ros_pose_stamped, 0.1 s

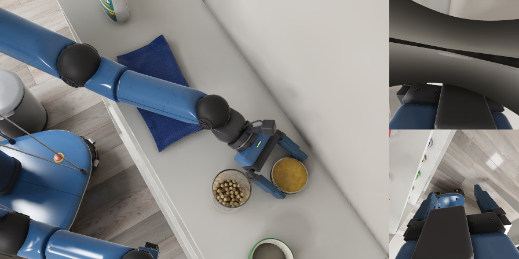R 682 -215 950, 0 0 -100, 0 -100 0, 94. L 948 57 1175, 88 -29 -37, 32 95 0, 94. Camera 777 -204 2003, -7 35 -93, 97 25 3
right_pose: {position: {x: 0.6825, y: -0.2154, z: 0.9495}, orientation: {x: -1.000, y: 0.000, z: 0.000, w: 0.000}}
right_gripper: {position: 0.0940}
left_pose: {position: {x: 0.9480, y: 0.0565, z: 1.1746}, orientation: {x: 0.132, y: 0.818, z: -0.089, w: 0.553}}
left_gripper: {position: 0.0939}

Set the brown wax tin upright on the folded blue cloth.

right_pose: {position: {x: 0.6824, y: -0.2156, z: 0.9493}, orientation: {x: -1.000, y: 0.000, z: 0.000, w: 0.000}}
left_pose: {position: {x: 0.9483, y: 0.0566, z: 1.1697}, orientation: {x: 0.132, y: 0.818, z: -0.089, w: 0.553}}
